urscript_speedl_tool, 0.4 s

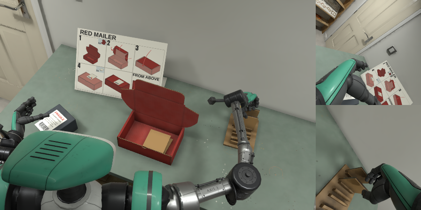R 406 1154 895, 40 91 -13, 31 0 95, 24, tips 15 27 124, 21 66 126, 4 67 125, -13 67 122, -28 68 109. L -433 1058 827, 75 1 66, 66 -14 -74, 96, tips 15 12 123, 21 -106 124, 4 -106 125, -13 -107 122, -28 -104 102. Base. Camera 1280, 2 78 63, 100 -3 0

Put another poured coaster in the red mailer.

speedl(in_tool([0.027, 0.000, 0.070, 0.02, 0.01, 0.01]), a=5) # right
rq_move(191) # right
set_thumb([0.000, 0.000, 0.000]) # right
set_index([0.000, 0.000, 0.000]) # right
set_middle([0.000, 0.000, 0.000]) # right
set_ring([0.000, 0.000, 0.000]) # right
set_little([0.000, 0.000, 0.000]) # right
speedl(in_tool([0.000, 0.000, 0.000, 0.00, 0.00, 0.00]), a=5) # left
rq_move(0) # left
set_thumb([0.000, 0.000, 0.000]) # left
set_index([0.000, 0.000, 0.000]) # left
set_middle([0.000, 0.000, 0.000]) # left
set_ring([0.000, 0.000, 0.000]) # left
set_little([0.000, 0.000, 0.000]) # left
set_base([0.000, 0.000, 0.000])
